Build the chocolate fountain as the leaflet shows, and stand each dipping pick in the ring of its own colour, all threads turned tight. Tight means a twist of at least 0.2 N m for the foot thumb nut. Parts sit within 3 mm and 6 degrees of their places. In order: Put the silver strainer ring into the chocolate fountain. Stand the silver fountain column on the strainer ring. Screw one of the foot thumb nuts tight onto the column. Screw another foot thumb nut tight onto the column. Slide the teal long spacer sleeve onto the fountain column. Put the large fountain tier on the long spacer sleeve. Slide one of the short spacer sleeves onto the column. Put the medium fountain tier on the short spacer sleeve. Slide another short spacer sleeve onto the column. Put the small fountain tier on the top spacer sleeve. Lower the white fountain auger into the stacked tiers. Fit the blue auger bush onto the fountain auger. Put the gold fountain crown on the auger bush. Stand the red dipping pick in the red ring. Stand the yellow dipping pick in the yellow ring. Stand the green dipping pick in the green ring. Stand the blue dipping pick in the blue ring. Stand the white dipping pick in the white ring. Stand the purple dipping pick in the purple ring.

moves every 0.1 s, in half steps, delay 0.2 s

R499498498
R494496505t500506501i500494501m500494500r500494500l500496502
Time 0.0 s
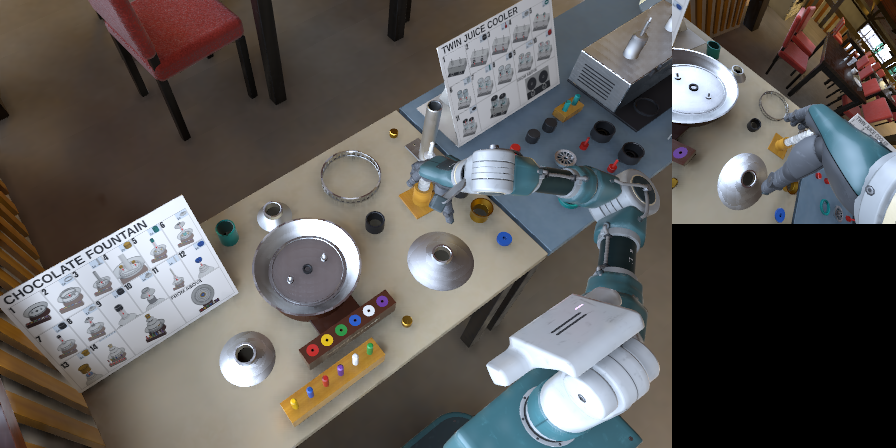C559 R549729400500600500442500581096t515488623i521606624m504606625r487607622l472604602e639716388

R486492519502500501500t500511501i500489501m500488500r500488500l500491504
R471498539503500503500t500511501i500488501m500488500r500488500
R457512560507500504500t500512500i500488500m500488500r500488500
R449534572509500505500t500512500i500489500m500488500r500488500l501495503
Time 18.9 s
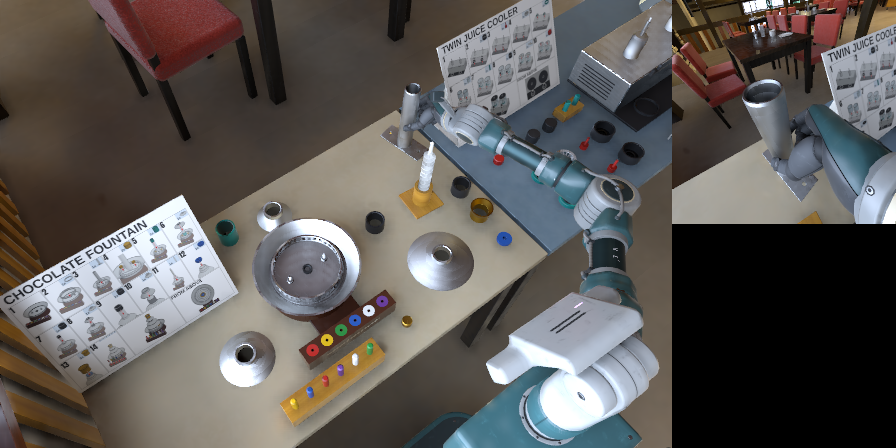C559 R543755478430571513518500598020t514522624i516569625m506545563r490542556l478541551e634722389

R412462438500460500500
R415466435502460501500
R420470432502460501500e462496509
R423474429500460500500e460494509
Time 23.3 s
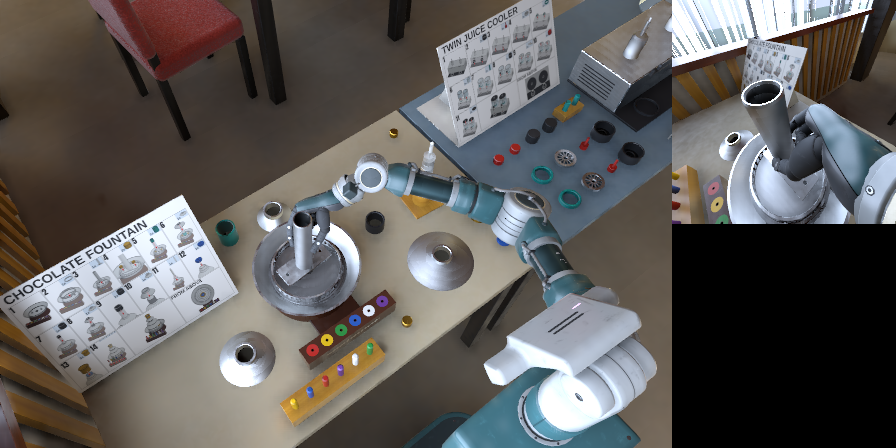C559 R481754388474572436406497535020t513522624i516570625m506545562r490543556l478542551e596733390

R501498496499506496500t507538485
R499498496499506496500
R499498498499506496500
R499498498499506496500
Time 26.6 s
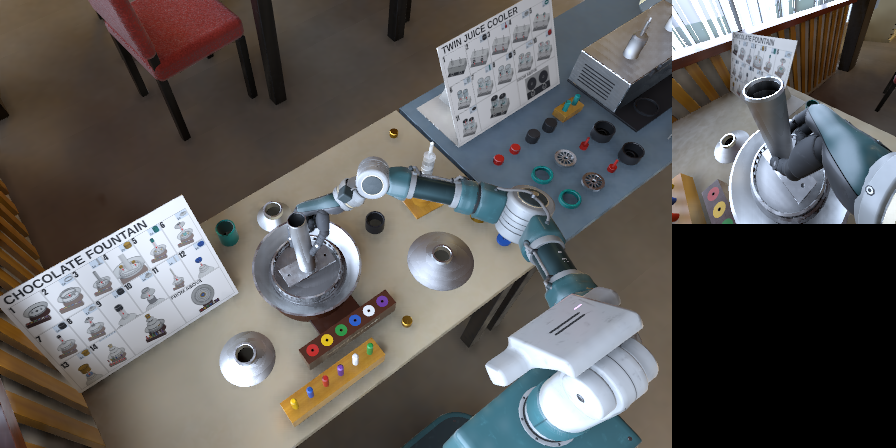C559 R481756388471573438411502545020t516522624i516570625m506545562r490543556l478542551e597732390

R502500501500494500500
R500500500500488500500
hold
hold
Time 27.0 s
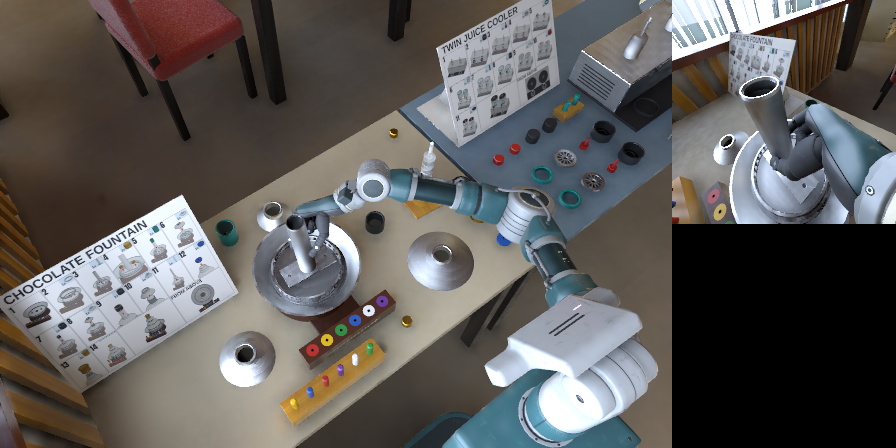C559 R481756388472572437410502543020t516522624i516570625m506545562r490543556l478542551e597733390

hold
R502500501502486499500
R503502503502476499500
R501502502501480498500
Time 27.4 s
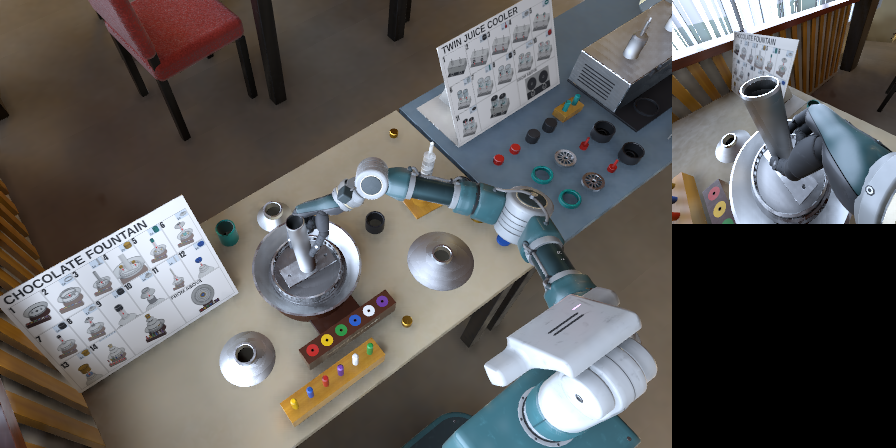C559 R481756388472572437409502542020t517522624i516570625m506545562r490543556l478542551e597733390

R504502501501494498500t500538485
R507502498501510498500
R509502497501524498500
R507502496500528500500e536492507
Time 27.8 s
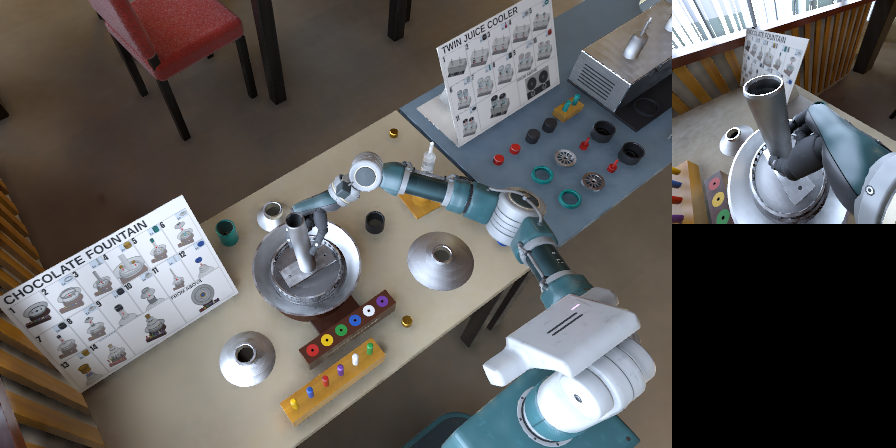C559 R481756388477573436406502535020t518522624i515570625m506545562r490543556l478542551e594733390

R507502498500524500500
R504502501500514500500
hold
R501504502501492498500
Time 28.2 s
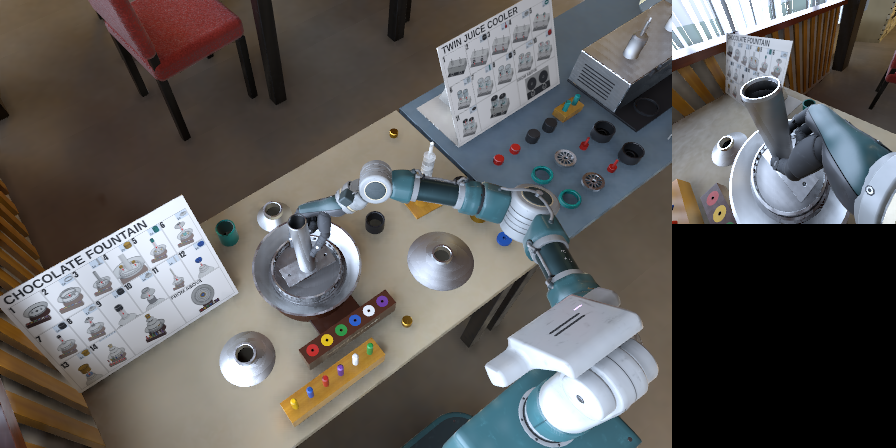C559 R481756388467573440413501549020t515523624i516570625m506545562r490543556l478542551e600731391

R501504502501482498500
R499504502501484498500
hold
hold
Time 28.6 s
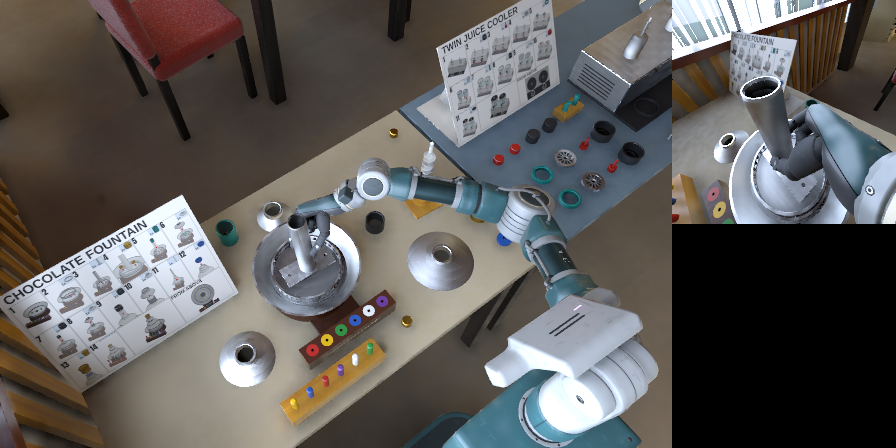C559 R481756388472573437410502543020t516523624i516570625m506545562r490543556l478542551e598732391

R504502499
hold
R504496499
R504490499
R502486499
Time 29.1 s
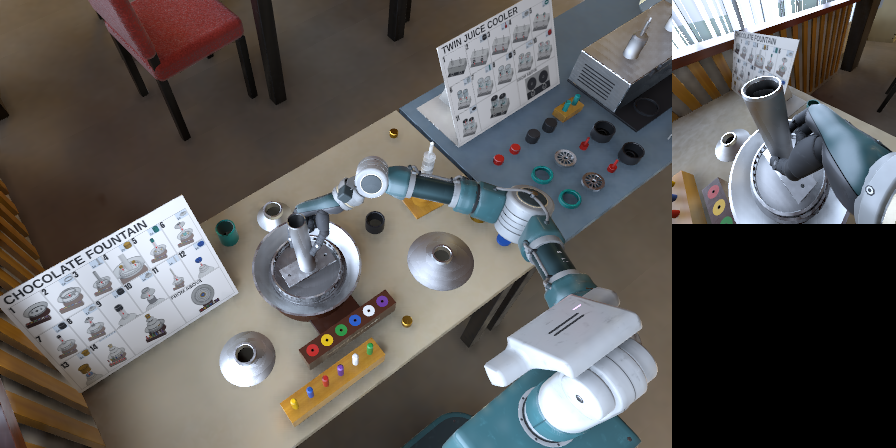C559 R481756388473573437409502542020t516523624i516570625m506545562r490543556l478542551e597732390

R501484498
R499484498
hold
hold
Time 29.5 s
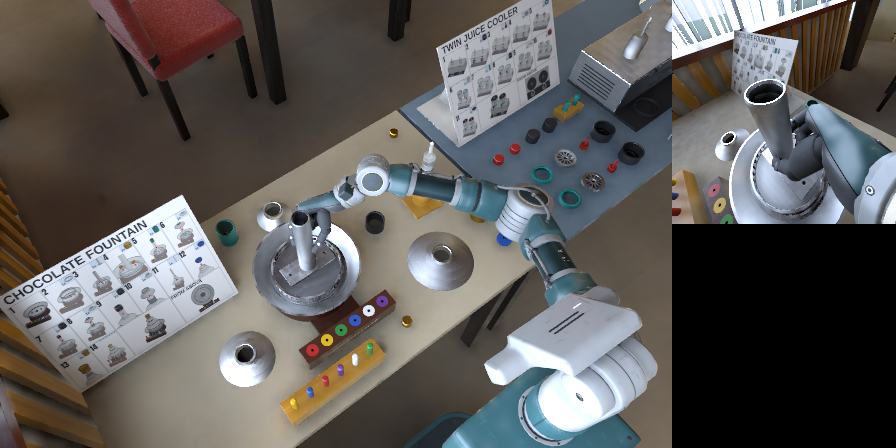C559 R482754389473573437409503542020t512523624i516570625m506545562r490543556l478542551e597731391

hold
hold
hold
hold
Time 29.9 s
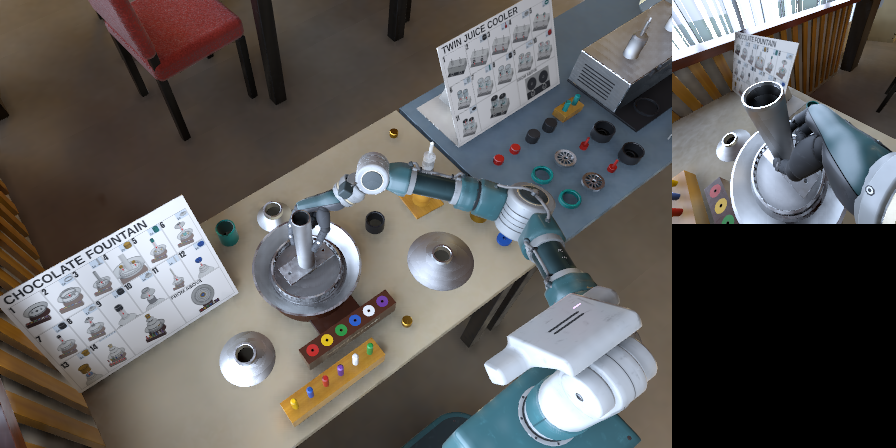C559 R482753389473573437409503541020t511523624i516570625m506545562r490543556l478542551e597731391

Rt509537486
hold
hold
R499498496498502499500
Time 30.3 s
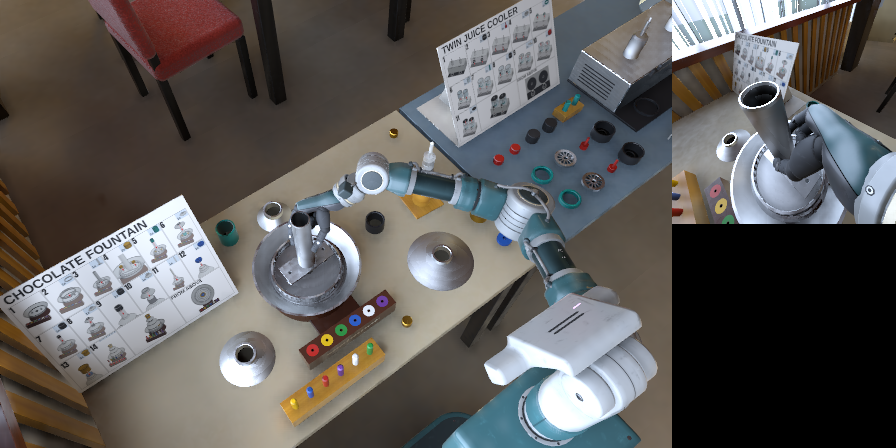C559 R481753388473573437409503541020t511523624i516570625m506545562r490543556l478542551e597731391

R499500496
R499502496496504499500
R499502496496504499500
R499500496496504499500
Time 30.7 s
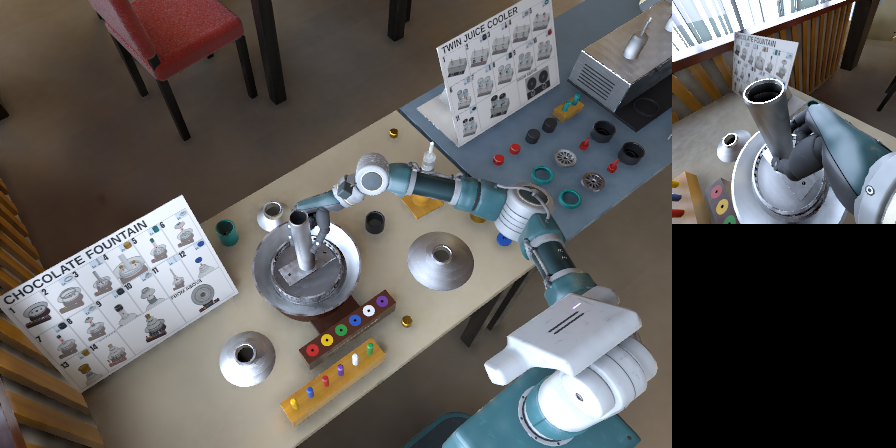C559 R481754388473573437409503542020t514522624i516570625m506545562r490543556l478542551e597731391

R499500498496504499500
R501498498
hold
hold
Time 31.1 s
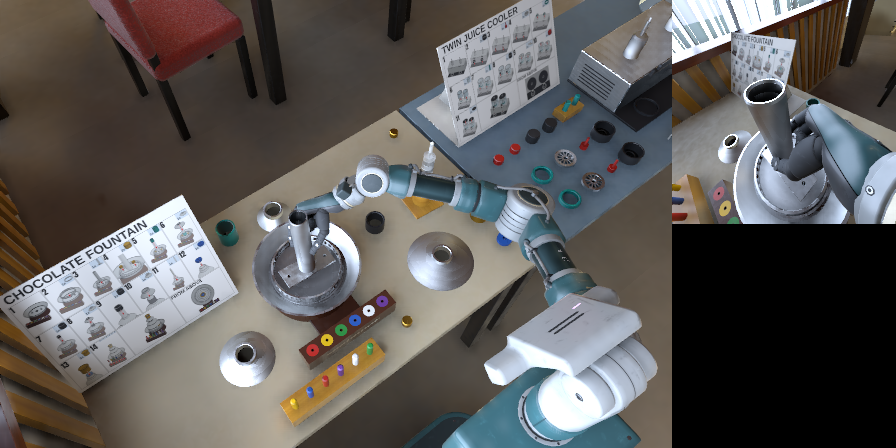C559 R481754388472571435411505544020t514522624i516570625m506545562r490543556l478542551e597731391

hold
hold
R499498498502500501500
R499498498504498501500
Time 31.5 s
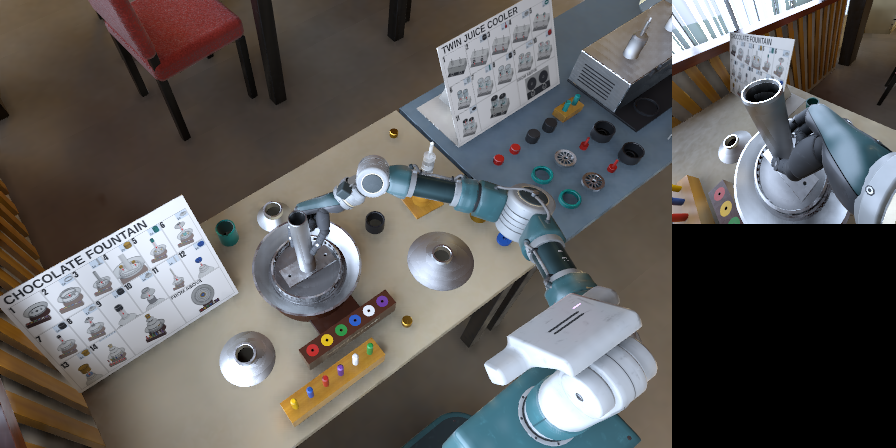C559 R481754388472571435411506545020t514522624i516570625m506545562r490543556l478542551e597731391

R501498498504496501500
R501496498504496501500
R501496498504498501500
R499496498503498503500t507538485
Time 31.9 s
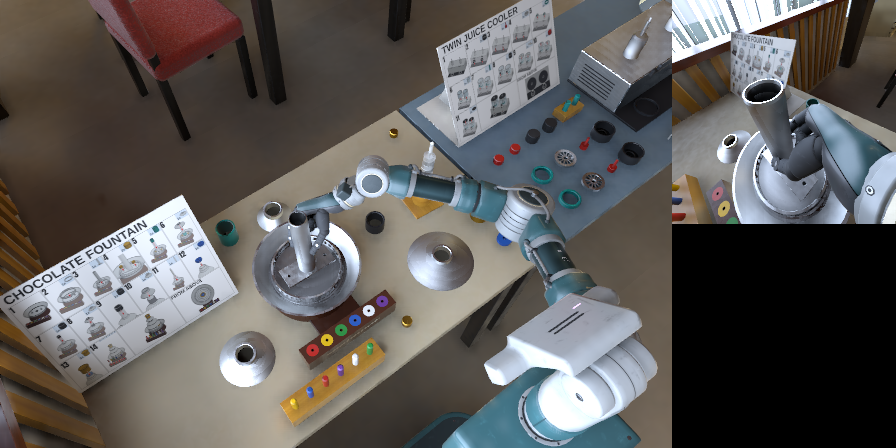C559 R481755388472572436410504544020t514522624i516570625m506545562r490543556l478542551e597731391

R501496498503498503500
R501498498504498501500
R501500498
R501504498
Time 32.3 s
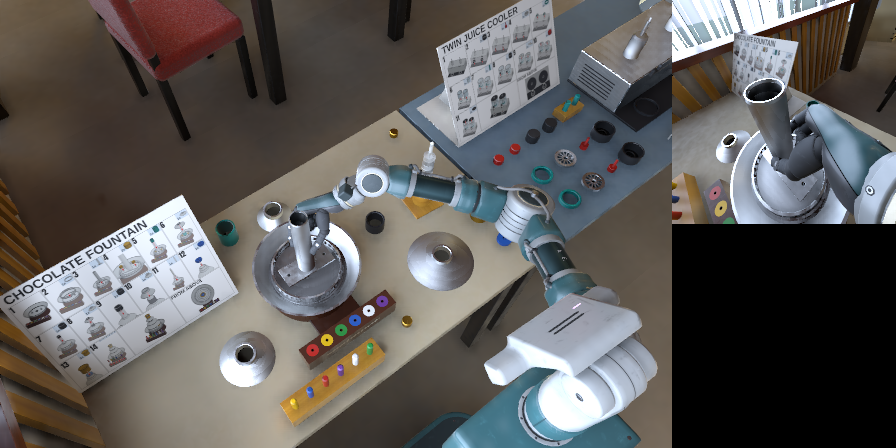C559 R481755388472572437409502542020t515522624i516570625m506545562r490543556l478542551e597732390

R501508498
R501508498
R501510498
R501496498
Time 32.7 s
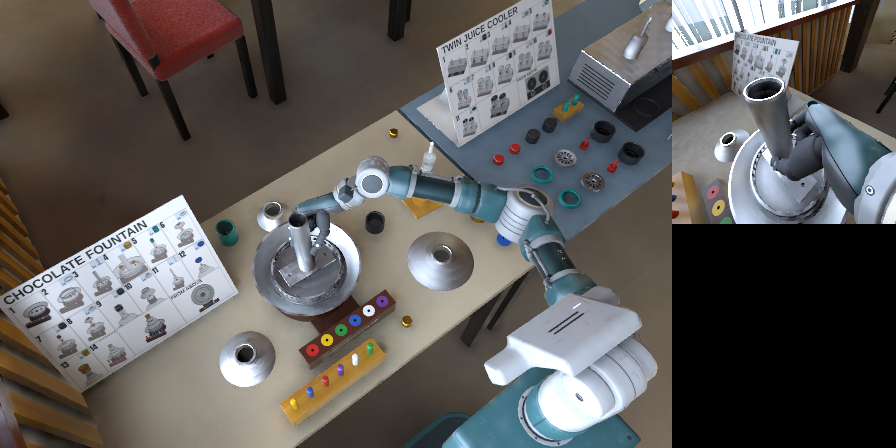C559 R481756388472573438409501542020t516522624i516570625m506545562r490543556l478542551e597732390

hold
hold
hold
hold
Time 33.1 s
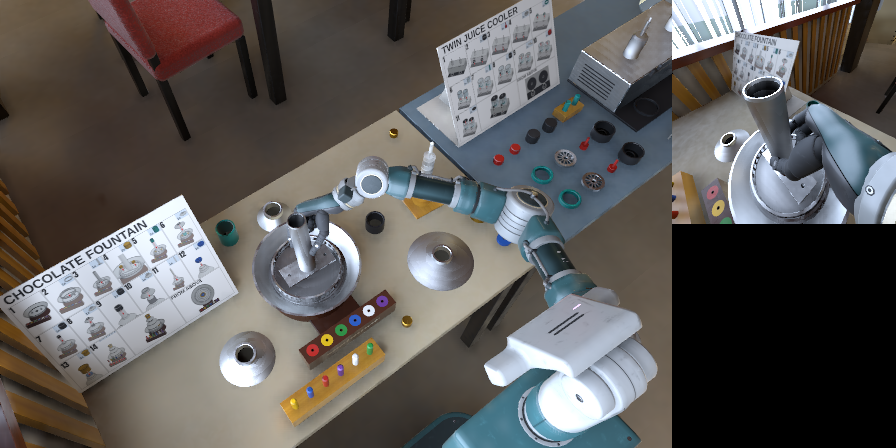C559 R481756388472573438409501542020t516522624i516570625m506545562r490543556l478542551e597732390

hold
R501500498500492500500
R501502498500486500500
R501502498498488499500
R502500499498496499500
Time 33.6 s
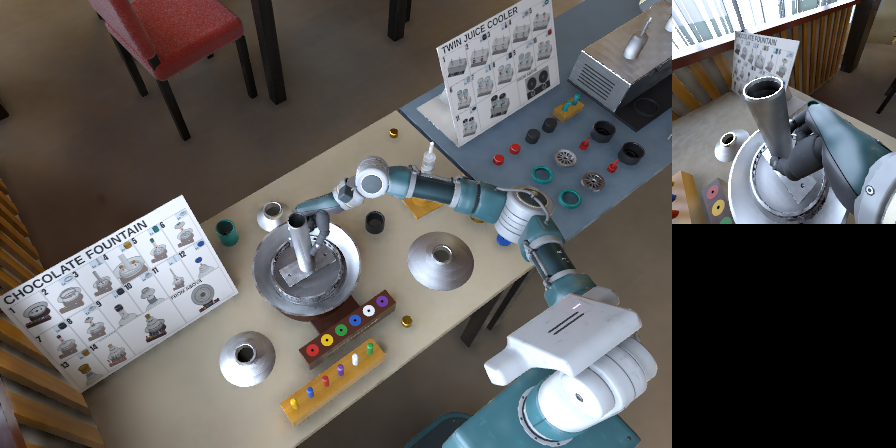C559 R481756388474573437408501539020t517522624i516570625m506545562r490543556l478542551e595733390

R503500497500508500500
R504500495501516498500t502538485
R504500495501516498500
R502500499501514498500
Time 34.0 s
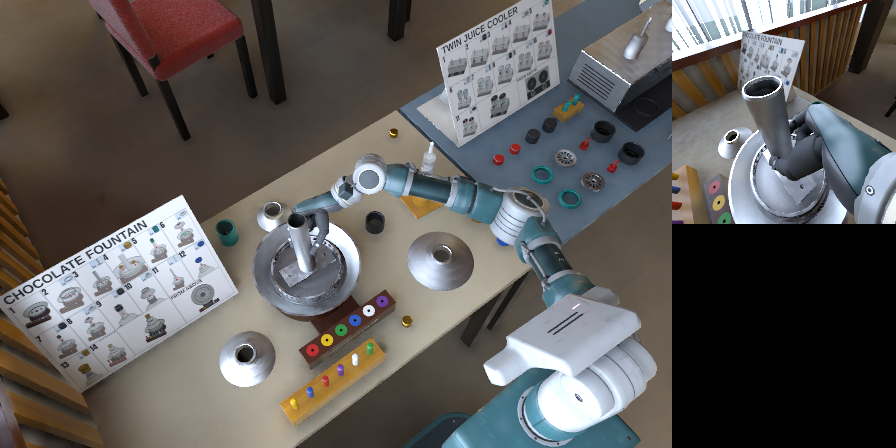C559 R481756388475573436407501538020t517522624i516570625m506545562r490543556l478542551e595733390

hold
hold
R500502500500496500500
R500500500500490500500
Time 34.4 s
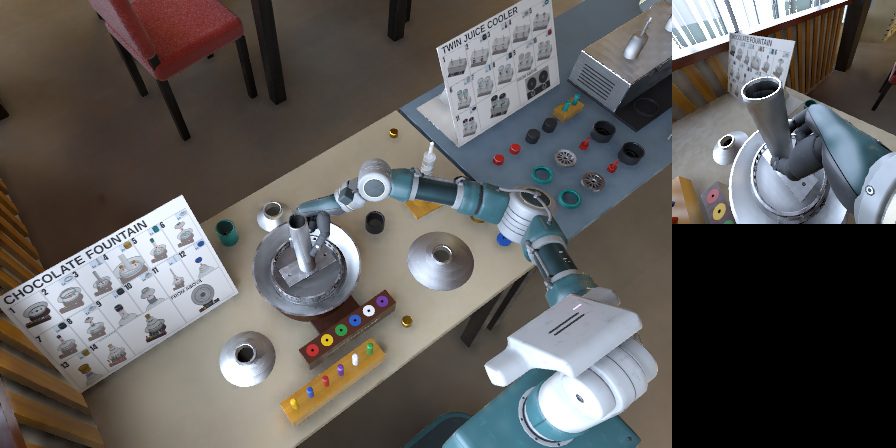C559 R481756388470573439411502546020t515522624i516570625m506545562r490543556l478542551e598732390

R501500498500490500500
hold
R502500499
hold
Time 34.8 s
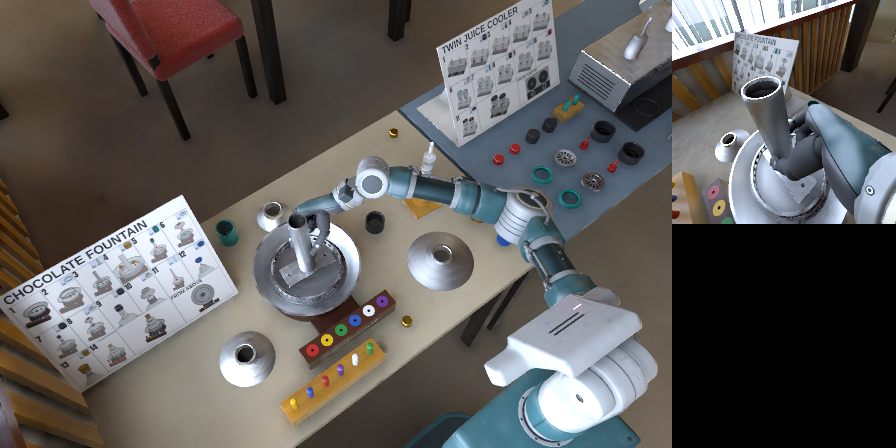C559 R481756388473573437409501541020t516522624i516570625m506545562r490543556l478542551e597733390

hold
R500502500501490498500
R500504500501480498500
R500502500501482498500
R502502499501494498500
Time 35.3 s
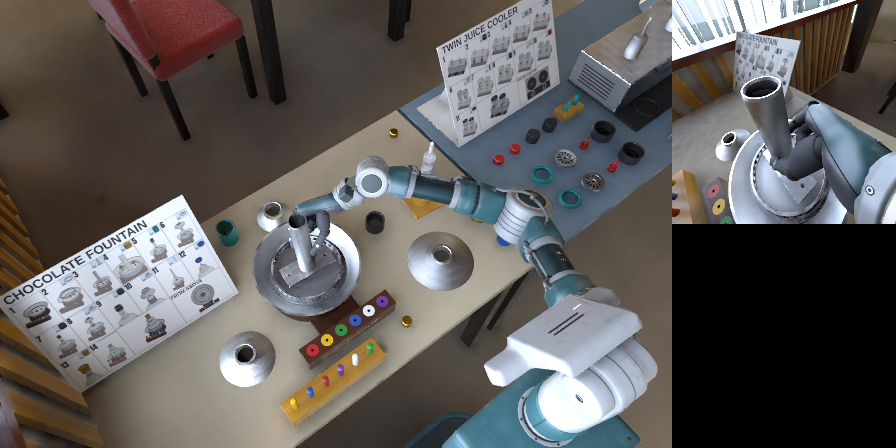C559 R481756388475573436407501537020t517522624i516570625m506545562r490543556l478542551e594733390

R505502497501512498500t500538485
R507502496501524498500
R506502495500528500500e534492506
R505502497500524500500
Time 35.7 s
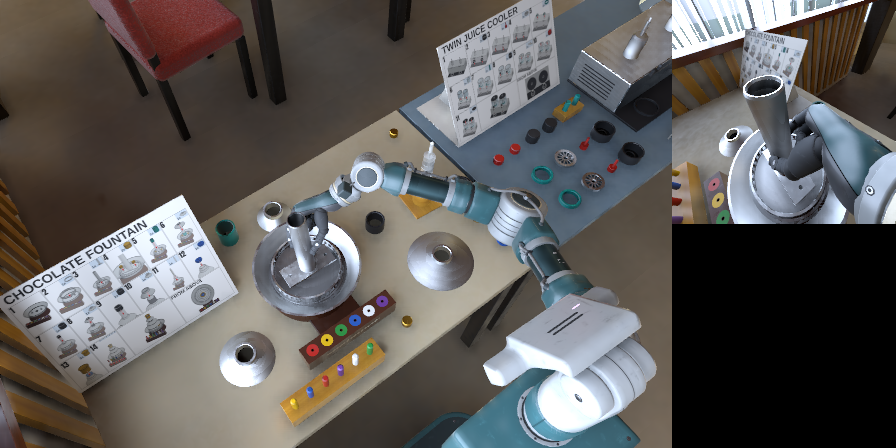C559 R481756388475573436408501538020t517522624i516570625m506545562r490543556l478542551e596733390

R504502499500516500500
R502504499501506498500
R499504502501492498500
R499504502501480498500
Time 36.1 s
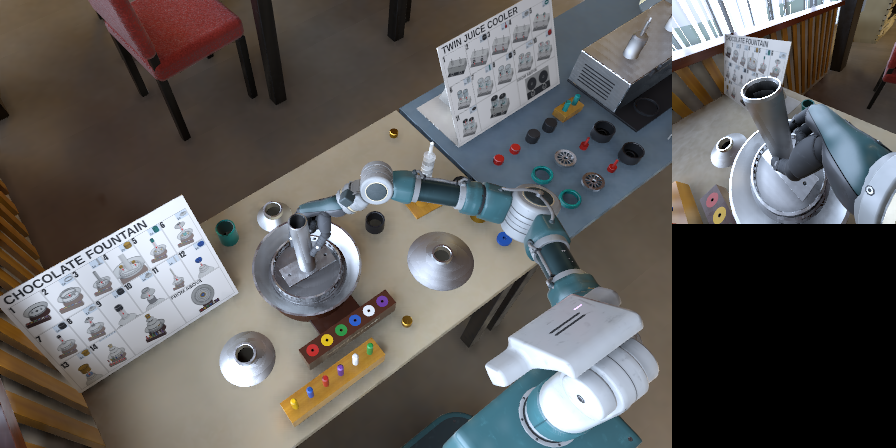C559 R481756388467573440413501550020t514523624i516570625m506545562r490543556l478542551e600732391

R499504502500484500500
hold
hold
hold
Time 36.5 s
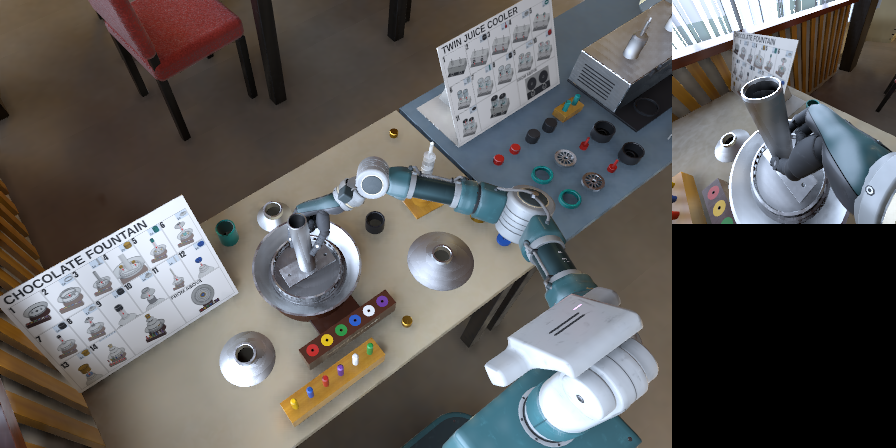C559 R481756388472573437409502542020t516522624i516570625m506545562r490543556l478542551e597732390

R502496499
R502490499
R502486499
R501482498
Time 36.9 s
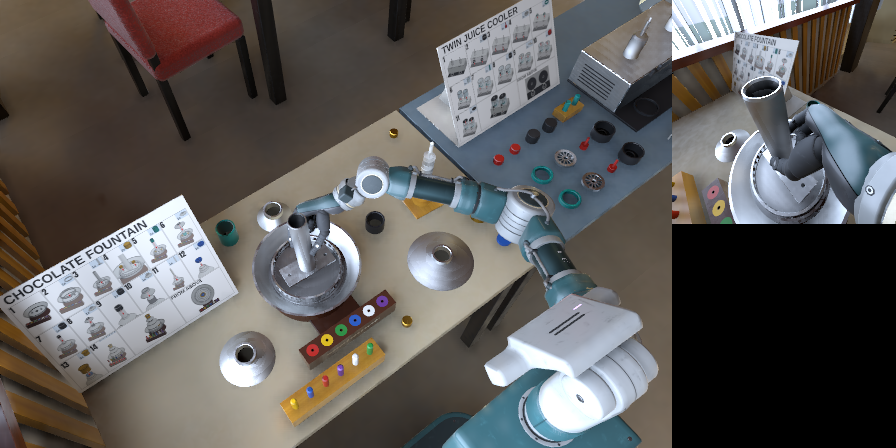C559 R481756388472573437409502542020t516522624i516570625m506545562r490543556l478542551e597732390

hold
hold
hold
hold
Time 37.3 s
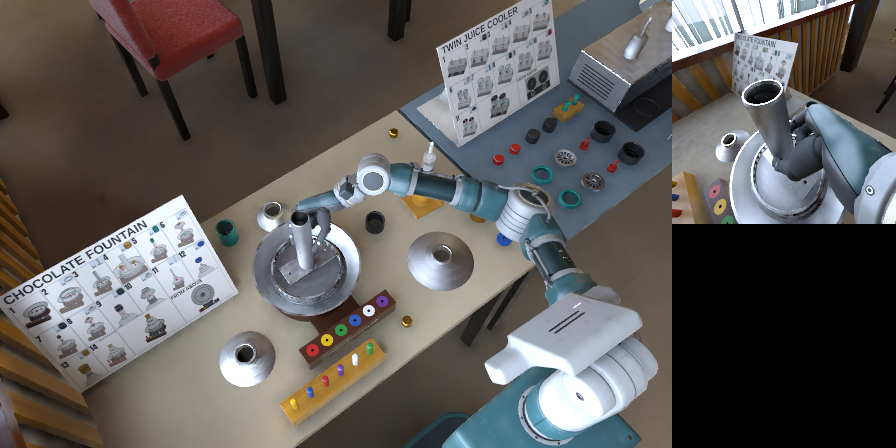C559 R482754389473573437409502542020t512523624i516570625m506545562r490543556l478542551e597731391

Rt507537486i506461482
hold
hold
hold
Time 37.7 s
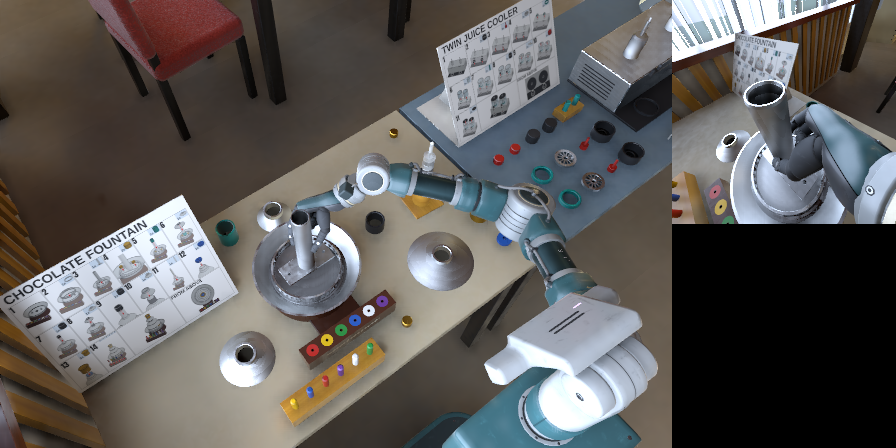C559 R481754388473573437409502542020t512523624i516570625m506545562r490543556l478542551e597731391

hold
hold
R499498496t507538485
hold
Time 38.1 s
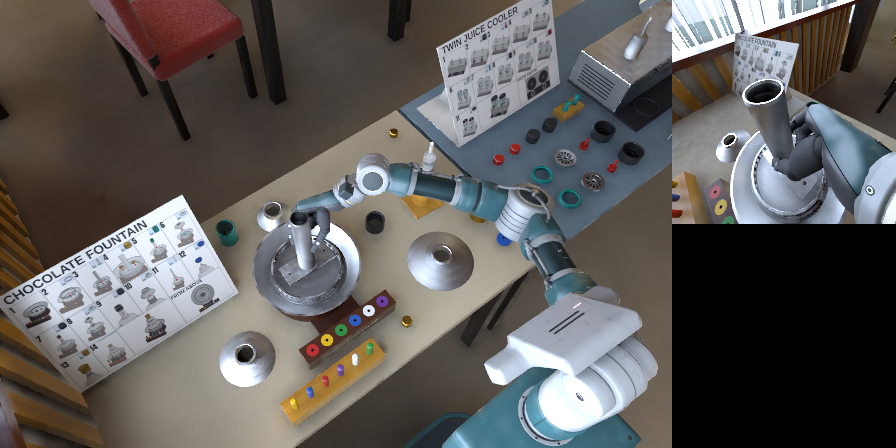C559 R481753388473573437409502542020t513523624i515570625m506545562r490543556l478542551e597731391

R499500496498498501500
R499502498
R499506498
R499508496
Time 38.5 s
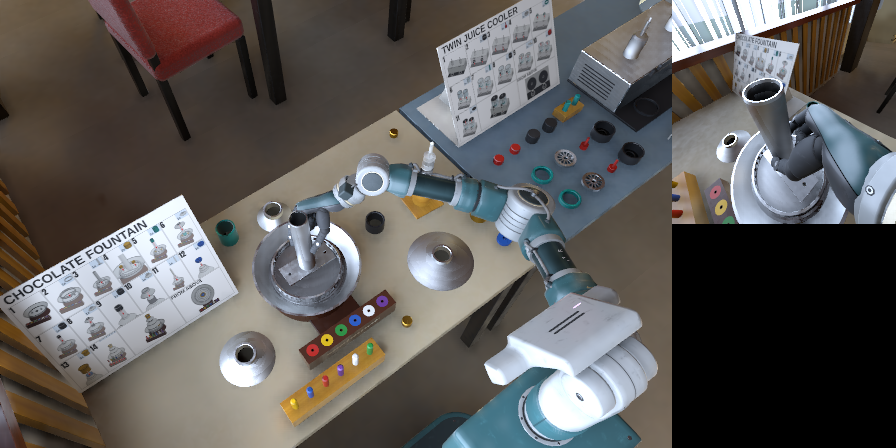C559 R481754388473572437409502541020t514522624i515570625m506545562r490543556l478542551e597731390

R501510496
R501510496
R501496498
hold
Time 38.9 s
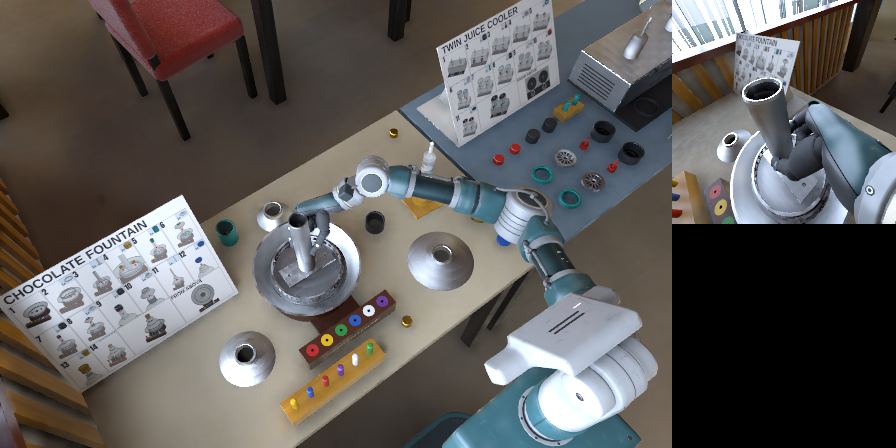C559 R481756388473572436409502541020t515522624i515570625m506545562r490543556l478542551e597733390

hold
hold
hold
hold
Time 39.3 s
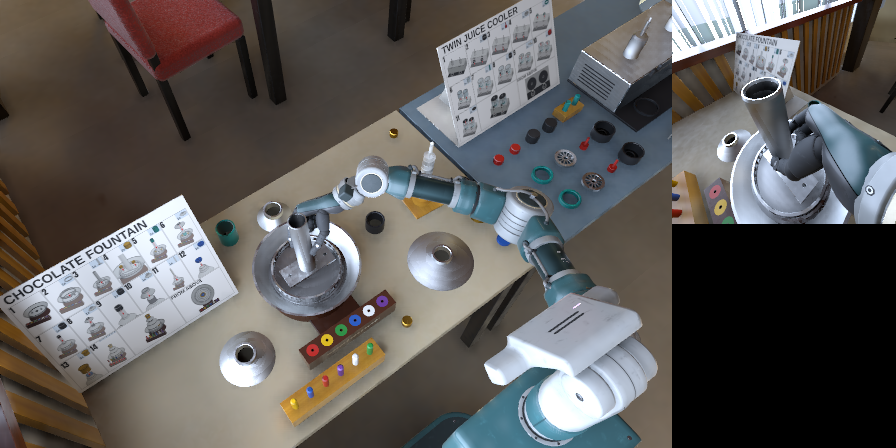C559 R481755388473572436409502541020t515522624i515570625m506545562r490543556l478542551e597733390

R500500500501494498500
R500502500501488498500
hold
R501502498498498499500
R503502497498508499500
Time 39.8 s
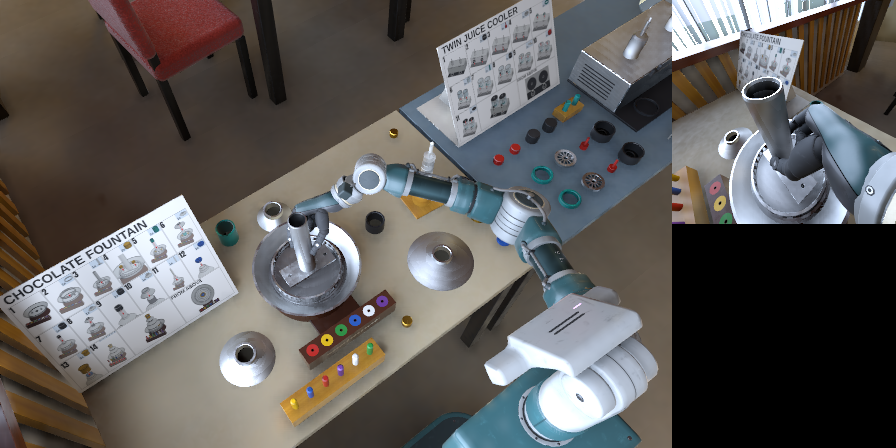C559 R481756388476572435407502536020t516522624i515570625m506545562r490543556l478542551e594733390

R503502497500514500500
R503500497500516500500
R503500497501514498500
R502500499501510498500
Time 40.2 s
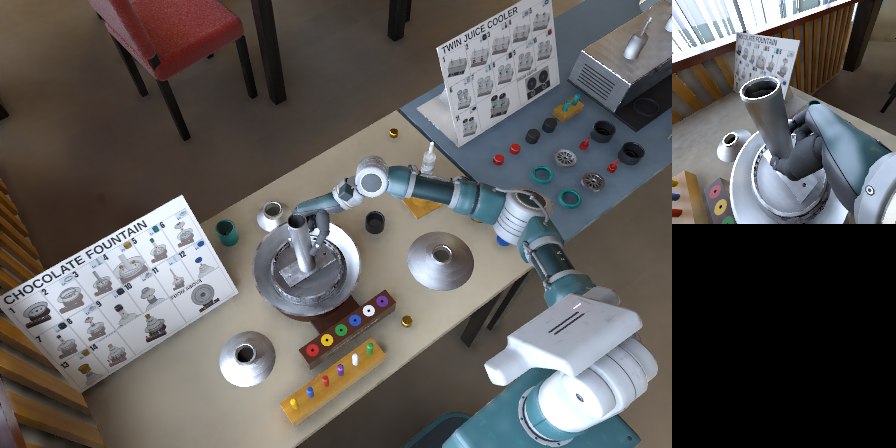C559 R481756388472572436409502542020t516522624i516570625m506545562r490543556l478542551e596733390

hold
R500502500500496500500
R500502500500488500500
hold
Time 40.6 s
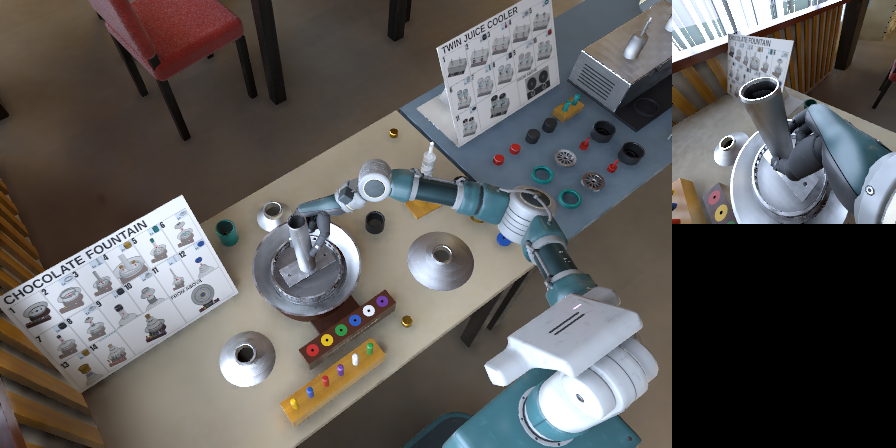C559 R481756388469572438411502546020t515523624i516570625m506545562r490543556l478542551e598733390

hold
hold
R501502498501486498500
R500502500501476498500
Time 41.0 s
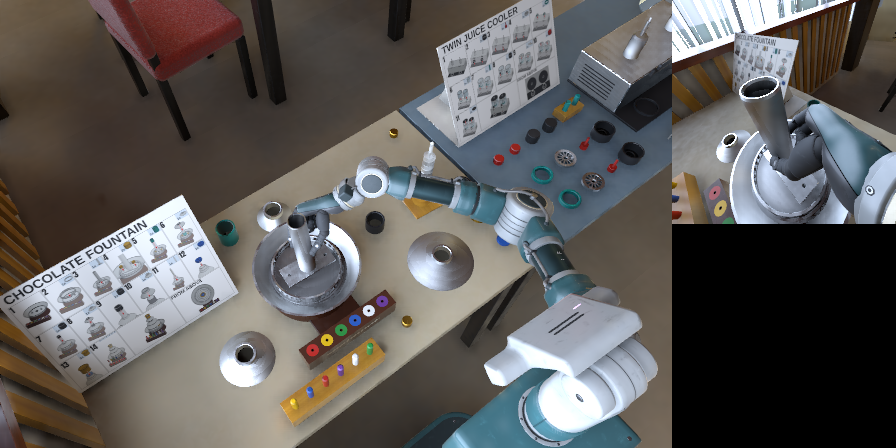C559 R481756388472572436409502542020t516522624i516570625m506545562r490543556l478542551e597733390

R500502500501480498500
R502502499500494500500t501538485
R505502497501512498500
R507502496501524498500
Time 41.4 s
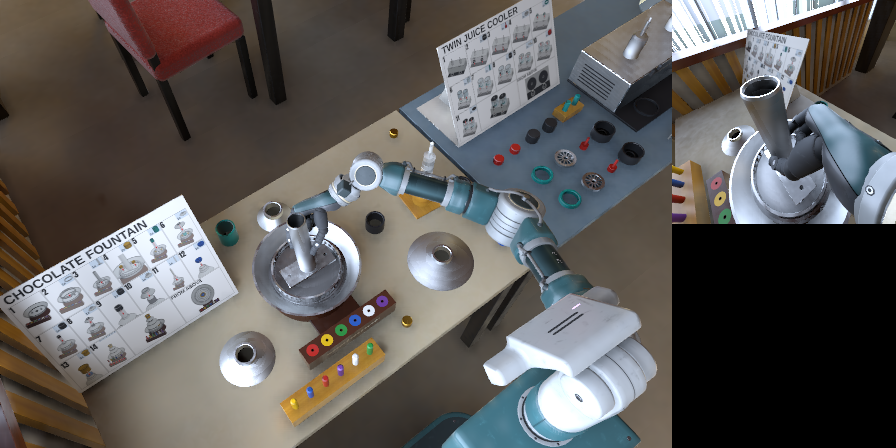C559 R481756388479572434405502532020t518522624i515569625m506545562r490543556l478542551e593733389

R507500496501528498500e536492507
R505502497500524500500
R502502499500516500500
R502504499501506498500
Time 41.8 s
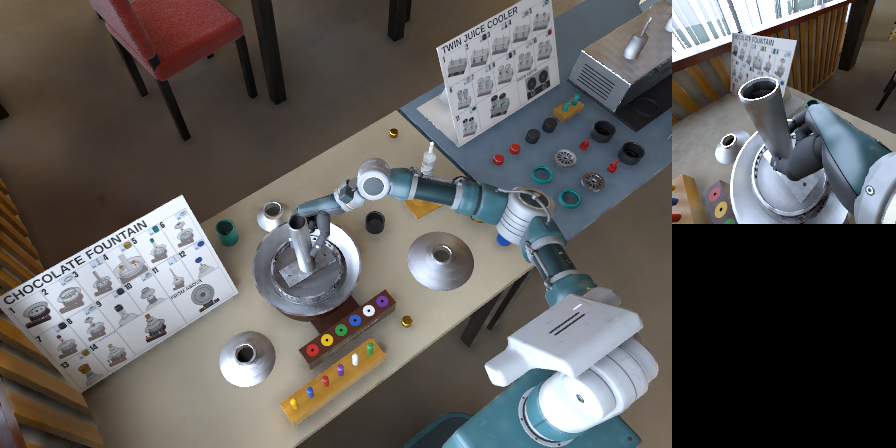C559 R481756388469572438411502546020t515522624i516570625m506545562r490543556l478542551e598733390

R499504502501490498500
R499504502501480498500
R499504502500484500500
hold
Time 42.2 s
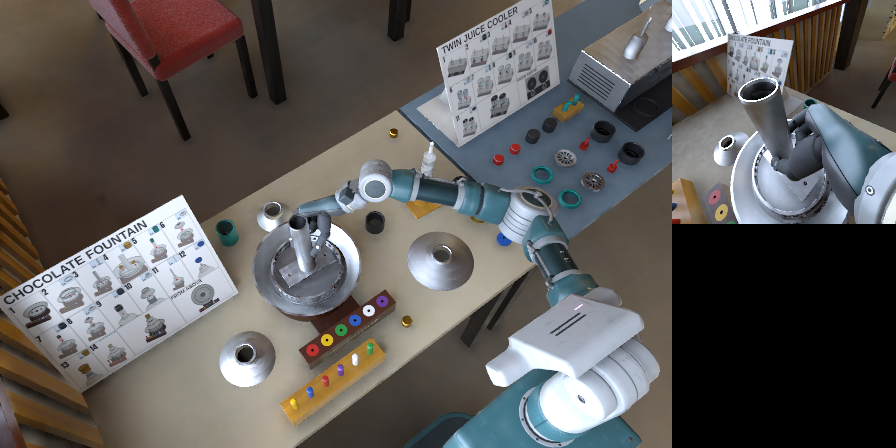C559 R481756388471572437410502543020t515522624i516570625m506545562r490543556l478542551e597733390

hold
hold
R502496499
R502490499
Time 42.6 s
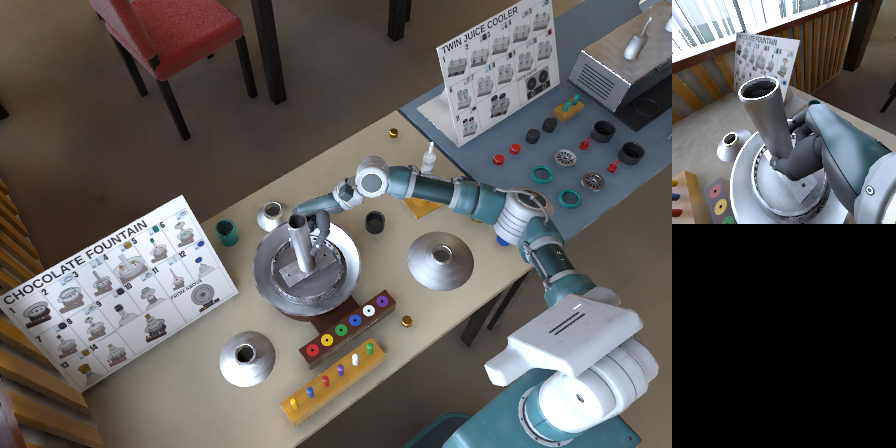C559 R481756388473572436409502541020t516522624i516569625m506545562r490543556l478542551e596733390

R501484498
R501482498
R499484496
hold
